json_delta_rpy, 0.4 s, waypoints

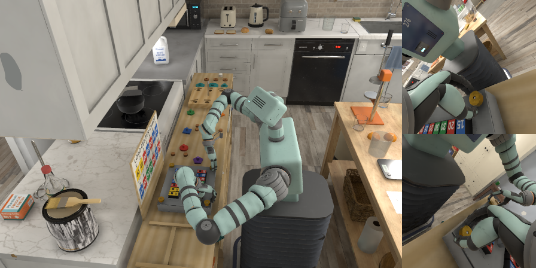R 350 -105 913, 0 0 -100, -26 97 0, 31, tips 20 19 104, 20 63 105, 6 63 105. L 354 138 913, 0 0 -100, 91 42 0, 32, tips 4 -18 103, 20 -62 105, 6 -63 105. Base. Camera 216 1115 2012, 12 -80 -58, -99 -12 -4

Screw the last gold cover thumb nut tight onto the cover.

{"right": {"position": {"x": 1.4, "y": 0.8, "z": -0.9}, "rotation": {"roll": 0.0, "pitch": 0.2, "yaw": 7.8}, "grip": 0.42, "thumb": {"thumb_x": -7.3, "thumb_y": -2.7, "thumb_z": 0.1}, "index": {"index_x": 0.0, "index_y": 0.1, "index_z": 0.0}, "middle": {"middle_x": -0.1, "middle_y": -0.4, "middle_z": -0.1}}, "left": {"position": {"x": 1.1, "y": 2.1, "z": -0.6}, "rotation": {"roll": 0.0, "pitch": 0.1, "yaw": 7.8}, "grip": 0.43, "thumb": {"thumb_x": 7.4, "thumb_y": 1.6, "thumb_z": 1.1}, "index": {"index_x": 0.0, "index_y": 0.3, "index_z": 0.0}, "middle": {"middle_x": 0.0, "middle_y": 0.4, "middle_z": 0.0}}, "base": {"forward": 0.1, "left": 0.1, "turn_left": 0.0}}
